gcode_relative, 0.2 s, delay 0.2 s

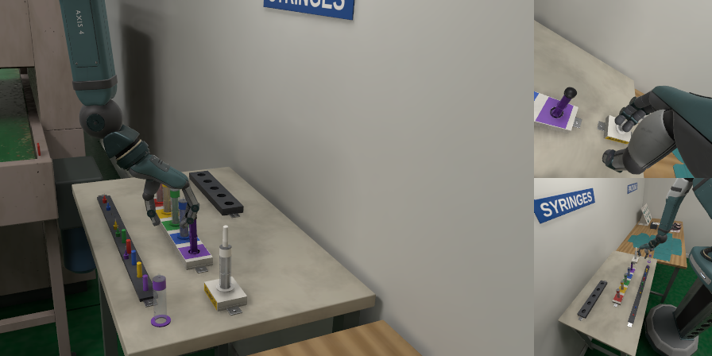R 389 -276 143, 1 -1 -100, 74 -67 2, 39, tips 15 20 124, 24 74 125, 6 74 125. Base. Camera -145 -1120 597, 64 69 -34, 74 -67 3

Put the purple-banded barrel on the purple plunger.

G91 G1 X-28.2 Y-31.5 Z-3.5 A0.3 B0.2 C-5.5 S39.0
